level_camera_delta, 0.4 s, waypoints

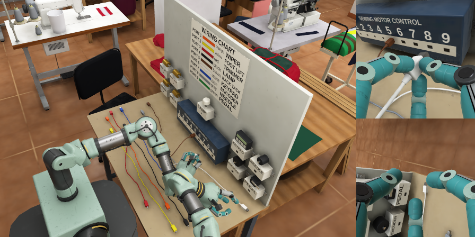R 215 1004 621, 79 62 4, -62 79 -3, 33, tips 0 -26 152, 20 11 146, -20 12 146. L 102 1134 957, 41 23 88, 90 -27 -35, 10, tips 0 13 147, 13 -3 143, -13 -2 142. Base. Camera 1287, 2 68 74, 100 -2 0

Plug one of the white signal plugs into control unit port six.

R500500499500500500501t500500500i500500500m500500500 L496494534507500507490t500499499i476503486m523503485 B500500500
